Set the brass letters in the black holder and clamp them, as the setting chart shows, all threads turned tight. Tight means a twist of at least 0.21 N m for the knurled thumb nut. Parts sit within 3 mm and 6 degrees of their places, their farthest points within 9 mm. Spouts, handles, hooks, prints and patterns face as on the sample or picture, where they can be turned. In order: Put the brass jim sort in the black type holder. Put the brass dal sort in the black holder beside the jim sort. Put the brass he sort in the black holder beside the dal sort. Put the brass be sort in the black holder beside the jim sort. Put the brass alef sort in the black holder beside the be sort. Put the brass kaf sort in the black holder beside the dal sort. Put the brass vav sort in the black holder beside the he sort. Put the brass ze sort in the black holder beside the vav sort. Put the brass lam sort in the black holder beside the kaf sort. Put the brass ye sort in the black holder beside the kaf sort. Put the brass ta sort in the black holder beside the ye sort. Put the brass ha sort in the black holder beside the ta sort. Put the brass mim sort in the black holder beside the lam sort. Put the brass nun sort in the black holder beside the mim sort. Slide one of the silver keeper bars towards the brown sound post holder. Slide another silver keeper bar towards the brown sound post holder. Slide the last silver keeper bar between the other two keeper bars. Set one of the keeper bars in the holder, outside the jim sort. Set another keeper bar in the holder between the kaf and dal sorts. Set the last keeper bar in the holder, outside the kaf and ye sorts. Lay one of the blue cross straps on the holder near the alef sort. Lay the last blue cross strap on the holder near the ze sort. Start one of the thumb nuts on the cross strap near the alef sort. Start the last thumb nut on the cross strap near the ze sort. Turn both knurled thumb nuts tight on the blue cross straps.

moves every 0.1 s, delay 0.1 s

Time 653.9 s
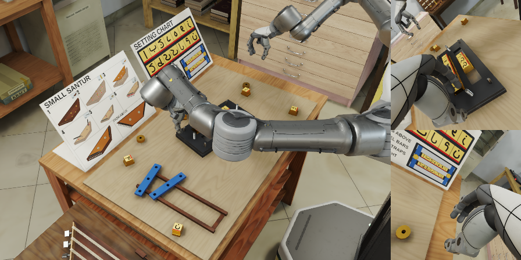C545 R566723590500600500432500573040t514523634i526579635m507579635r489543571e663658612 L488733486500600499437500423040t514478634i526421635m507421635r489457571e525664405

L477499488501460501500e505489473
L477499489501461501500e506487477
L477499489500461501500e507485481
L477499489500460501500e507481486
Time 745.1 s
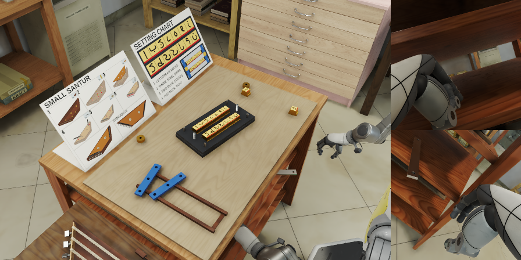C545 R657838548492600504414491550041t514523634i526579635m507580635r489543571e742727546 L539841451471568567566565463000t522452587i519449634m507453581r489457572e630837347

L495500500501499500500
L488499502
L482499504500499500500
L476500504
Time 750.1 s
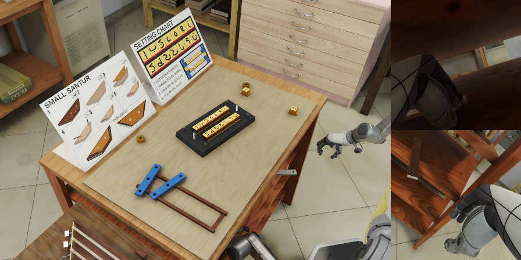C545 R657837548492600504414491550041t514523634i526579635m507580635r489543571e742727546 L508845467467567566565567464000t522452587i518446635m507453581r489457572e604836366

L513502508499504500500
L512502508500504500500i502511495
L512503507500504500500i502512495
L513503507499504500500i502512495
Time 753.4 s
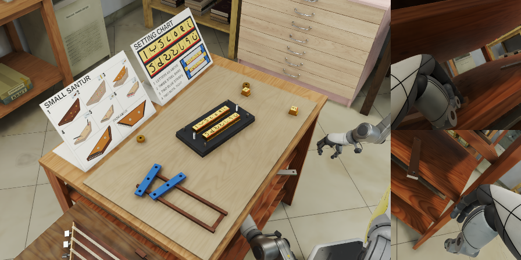C545 R657837548492600504414491550041t514523634i526579635m507580635r489543571e742727546 L547845470481570569547568444000t522452587i519452633m507453581r489457572e612836347

L519504494499503501500
L519504494499503501500
L519504495499503500500
L519504495499503500500
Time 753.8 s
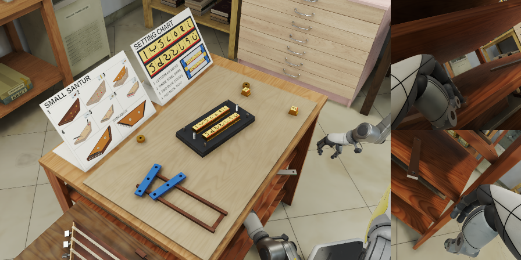C545 R657837548492600504414491550041t514523634i526579635m507580635r489543571e742727546 L554845468483570569543569441000t522452587i519452633m507453581r489457572e615835343

L519504495498503501500
L519504494498503501500
L518504494499503501500
L519504495499503500500
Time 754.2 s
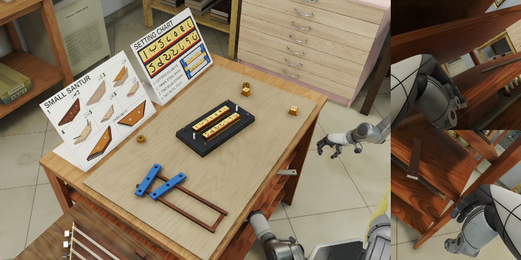C545 R657837548492600504414491550041t514523634i526579635m507580635r489543571e742727546 L562845466484571569539568439000t522452587i519452633m507453581r489457572e617835338

L519503495499503500500
L517503495499503501500
L514503496
L510503497500502500500
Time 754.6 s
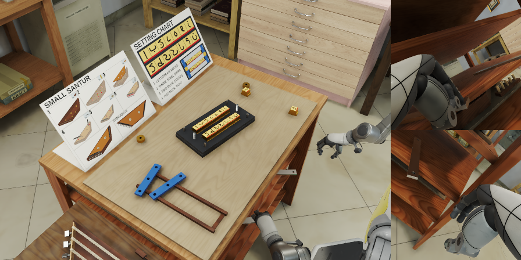C545 R657838548492600504414491550041t514523634i526579635m507580635r489543571e742727546 L569845464486571569536568436000t522452587i520457631m507453581r489457572e620834335

L506501498
hold
hold
Li501503499
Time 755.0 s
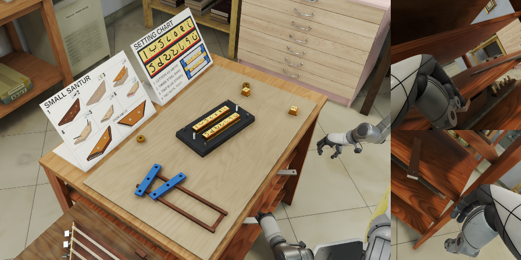C545 R657837548492600504414491550041t514523634i526579635m507580635r489543571e742727546 L571845464487571569535568436000t522452587i520458630m507453581r489457572e620834334

hold
Li500504498
hold
L500499499
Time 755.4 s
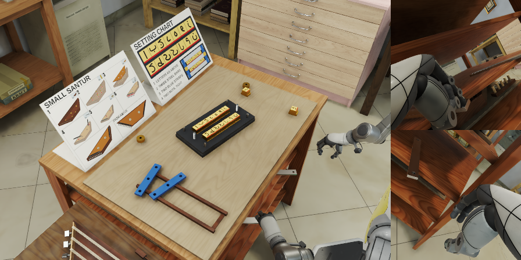C545 R657837548492600504414491550041t514523634i526579635m507580635r489543571e742727546 L571845464487571569535568436000t522453587i522459630m507453581r489457572e620834334

L500498499
L500498499i498501499
L501498499i498501500e495499499
L501496499i499502499e495499499
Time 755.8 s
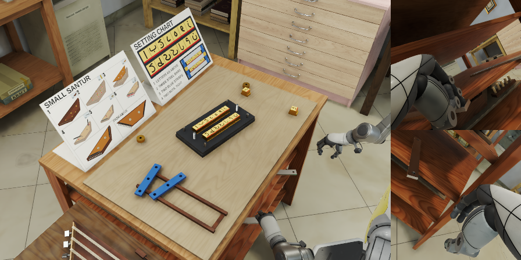C545 R658838548492600504414491550041t514523634i526579635m507580635r489543571e742727546 L571844464487571569535568436000t522453587i520458631m507453581r489457572e619833334

L500495500i499499500
L499493500500500500500i498499500
L497493499i498493503
L494494498500499500500i498492504
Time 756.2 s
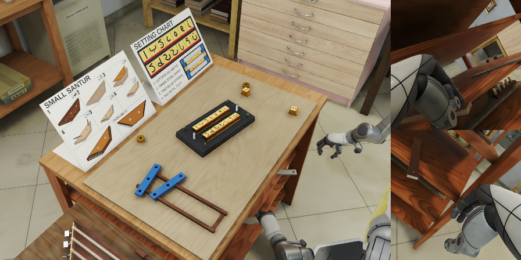C545 R657837548492600504414491550041t514523634i526579635m507580635r489543571e742727546 L571842464487572569535568436000t522452587i520455632m507453581r489457572e617833333

L486495498501497499500
L479496497501496498500i499497501
L471498496502495498500
L467500496502494498500
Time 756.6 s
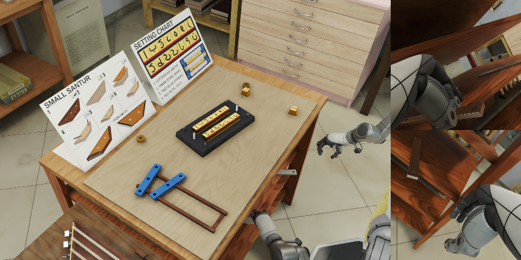C545 R657837548492600504414491550041t514523634i526579635m507580635r489543571e742727546 L562840463485571569540568439000t522452587i519450634m507453581r489457572e615833335

L465500496502493498500
L464500496502493498500
L464500496502493498500
L465500496502493498500
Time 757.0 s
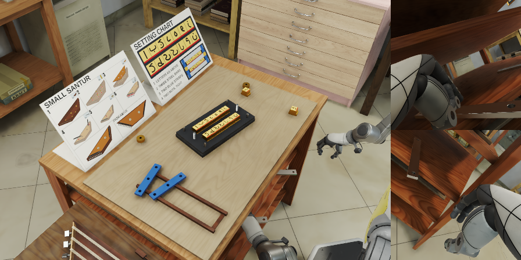C545 R657837548492600504414491550041t514523634i526579635m507580635r489543571e742727546 L544841462481569570549568446000t522452587i519450634m507453581r489457572e611834339

L465500496502493498500
L464500496502492498500
L464501495502492498500
L465500496503493499500
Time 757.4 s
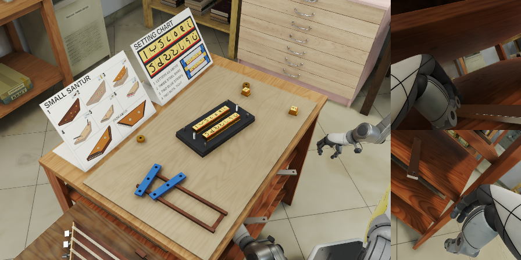C545 R657838548492600504414491550041t514523634i526579635m507580635r489543571e742727546 L530841460476568569556568453000t522452587i519450634m507453581r489457572e608835345

L465500496503493499500
L465500496502493498500
L465500496502493498500
L465500496502492499500
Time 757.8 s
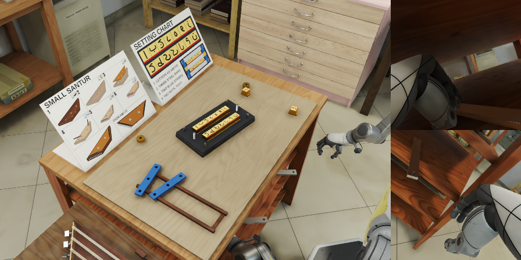C545 R657837548492600504414491550041t514523634i526579635m507580635r489543571e742727546 L513841459471566569563568462000t522452587i519450634m507453581r489457572e603835351

L465500495502492499500
L465500496503493498500
L465500496503493498500
L466500496502493499500
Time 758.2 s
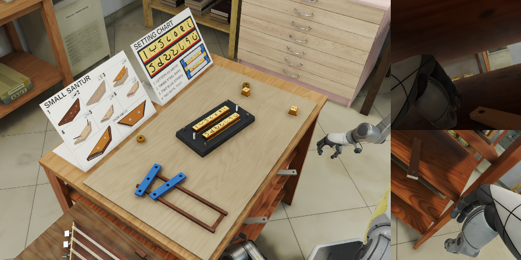C545 R657838548492600504414491550041t514523634i526579635m507580635r489543571e742727546 L499842457466564569568567471000t522452587i519450634m507453581r489457572e598834359

L470500497502494499500
L475499497502494500500
L483499497501496500500
L491500499500498500500
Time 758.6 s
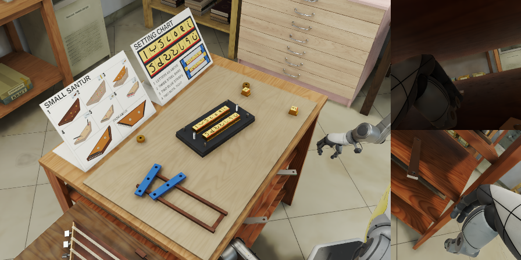C545 R657838548492600504414491550041t514523634i526579635m507580635r489543571e742727546 L488842456462563568570567477000t522452587i519450634m507453581r489457572e594833366

hold
hold
L500498499
hold
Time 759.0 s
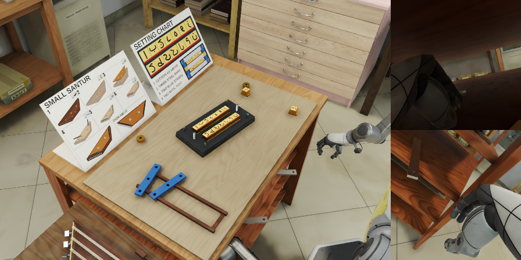C545 R657838548492600504414491550041t514523634i526579635m507580635r489543571e742727546 L487842456461563567570567478000t522452587i519450634m507453581r489457572e594833367

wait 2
L499499500
L497500501
L494500503
L490500504500499500500
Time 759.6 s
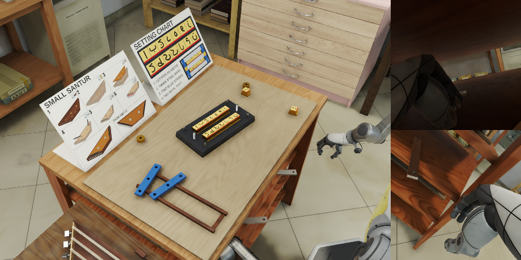C545 R657838548492600504414491550041t514523634i526579635m507580635r489543571e742727546 L485842457461563567570567478000t522452587i519450634m507453581r489457572e593832368

L486500505
L484499507
L483500508
L482500508
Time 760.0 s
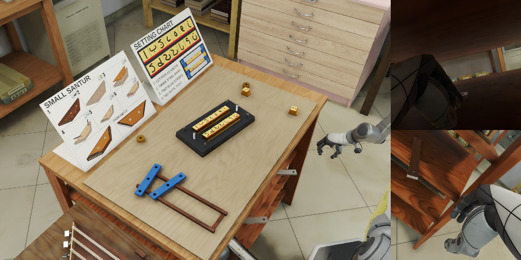C545 R657838548492600504414491550041t514523634i526579635m507580635r489543571e742727546 L479842460461563567571567478000t522452587i519450634m507453581r489457572e587830373

L482500507499499500500
L483499507
L483499508
L483499508
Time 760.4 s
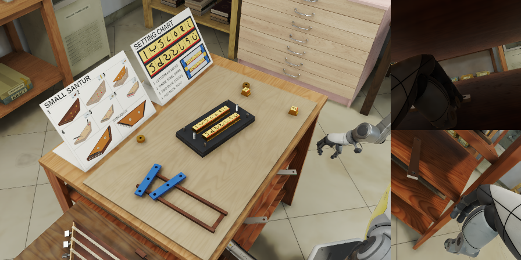C545 R657838548492600504414491550041t514523634i526579635m507580635r489543571e742727546 L472842464460563566571567478000t522452587i519450634m507453581r489457572e580826378

L486500506
L489500505499499500500
L492499503
L496499502
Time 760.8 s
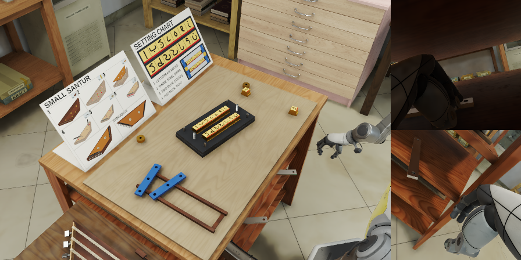C545 R657838548492600504414491550041t514523634i526579635m507580635r489543571e742727546 L465843467460564566571567478000t522452587i519450634m507453581r489457572e576823382

L498499500
hold
hold
hold
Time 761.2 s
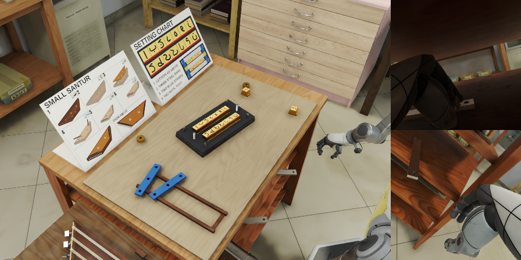C545 R657838548492600504414491550041t514523634i526579635m507580635r489543571e742727546 L465843467460564565571567478000t522452587i519450634m507453581r489457572e576822383

L501499502
L501500505499501500500
L500500507498501500500
L500501506498501500500
L500501504498501500500
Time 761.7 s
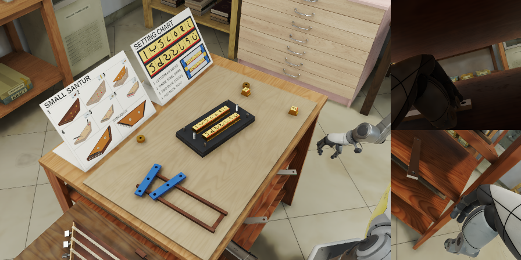C545 R657838548492600504414491550041t514523634i526579635m507580635r489543571e742727546 L465843469460565565571566476000t522452587i519450634m507453581r489457572e575821384

L500501502497500500500
L500502501497500500500
L500502500498501500500
L500503499
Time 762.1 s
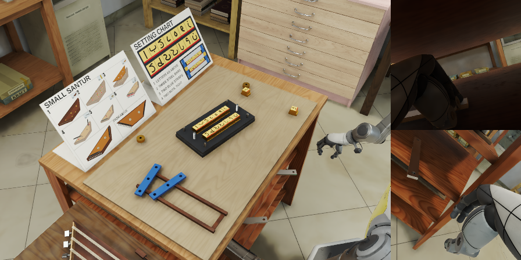C545 R657838548492600504414491550041t514523634i526579635m507580635r489543571e742727546 L465845470461568562570566473000t522452587i519450634m507453581r489457572e574821385

L501503499
L501502499
Li500499500
L500502499
Li500498501
hold
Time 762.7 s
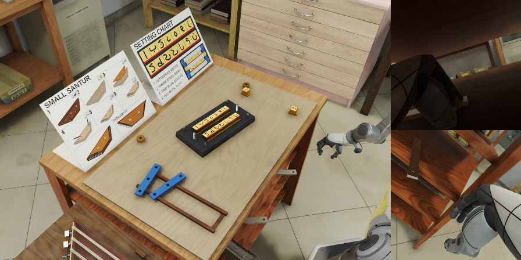C545 R657838548492600504414491550041t514523634i526579635m507580635r489543571e742727546 L465845470461568562570566472000t522452587i519449634m507453581r489457572e574821384

Li499497501
Li499499500
L502502500
L503501501
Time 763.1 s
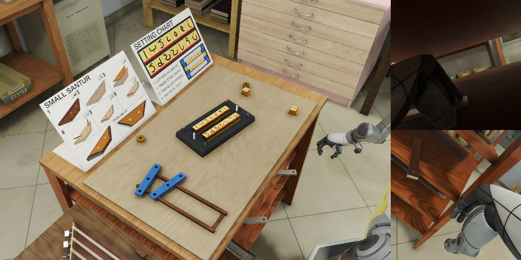C545 R657838548492600504414491550041t514523634i526579635m507580635r489543571e742727546 L465845470461568562570566472000t522452587i518446635m507453581r489457572e574821384

L505501502500501500500i501505498
L507501502i501507498
L508501502500501500500i501508497
L508501503i501505499
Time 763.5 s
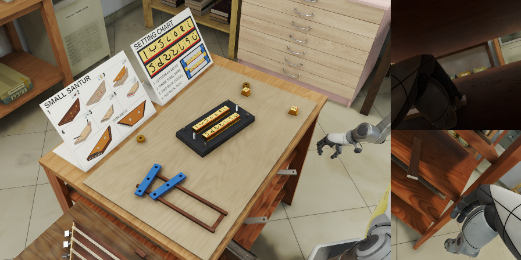C545 R657837548492600504414491550041t514523634i526579635m507580635r489543571e742727546 L467845471461568562570566471000t522452587i518445636m507453581r489457572e575822384

L506501502499501499500i500503499
L504502501499501499500i500501500
L503501500500501500500i500504499
L502501500
